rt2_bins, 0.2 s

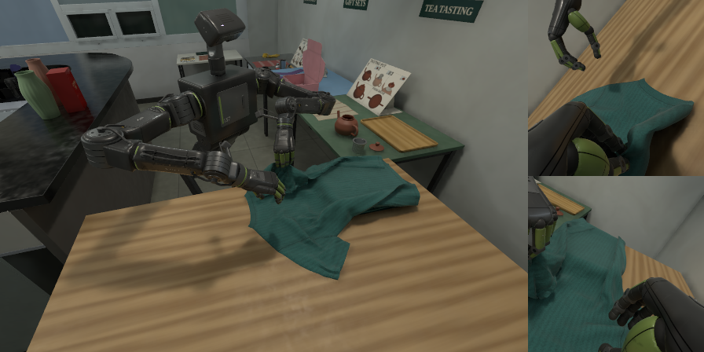R 467 -198 968, -3 27 -96, 65 74 18, 30, tips 15 24 124, 20 69 125, 4 69 125, -13 70 121, -28 72 109. L 357 -13 936, 1 1 -100, -58 82 0, 0, tips 15 -37 125, 21 -52 126, 2 -51 126, -12 -47 122, -28 -49 110. Base. Camera 841 -605 1488, -54 56 -63, 73 68 -3

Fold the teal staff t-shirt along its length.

0 128 133 120 136 127 137 176 128 128 128 128 128 128 128 128 128 128 128 128 128 128 128 130 126 136 128 128 128 255 128 128 128 128 128 128 128 128 128 128 128 128 128 128 128 128 128 128
